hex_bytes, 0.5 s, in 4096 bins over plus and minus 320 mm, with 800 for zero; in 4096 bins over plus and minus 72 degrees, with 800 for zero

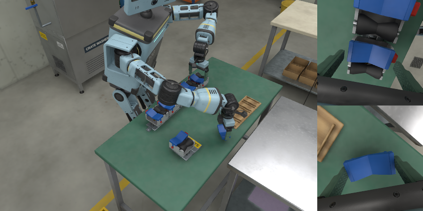R 327 1103 938, 0 100 -1, 13 -1 -99, 93. L 225 1042 1351, 1 100 0, -76 0 65, 104. Base. Camera 1150, -2 69 72, 100 3 0

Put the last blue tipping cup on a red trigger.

6675CB5E18017FE68434B57A8816A68008008000E2800800800
